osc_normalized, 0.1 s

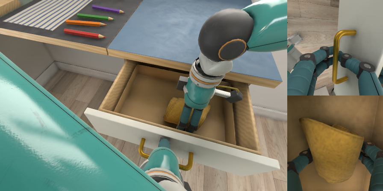R 325 -194 671, -1 0 -100, -82 57 0, 76, tips 0 -47 146, 12 46 147, -12 46 147. L 231 -74 690, 38 -23 -90, 74 -50 44, 0, tips 0 7 144, 12 -1 144, -12 0 144. Base. Head -17 54. Camera 179 -22 1021, 56 -17 -81, -30 -96 0

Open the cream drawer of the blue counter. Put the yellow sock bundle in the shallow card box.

[-0.003, 0.000, 0.004, 0.000, 0.000, 0.000, -0.21, 0.000, 0.000, 0.000, 0.000, 0.000, 0.000, 0.000, 0.000, 0.000, 0.000, 0.000, 0.000, 0.000, 0.000, 0.000, 1.00, 0.000, 0.000, 0.000, 0.000, 0.000, 0.000, 0.000, 0.000, 0.000, 0.000, 0.000, 0.000, 0.000, 0.000]
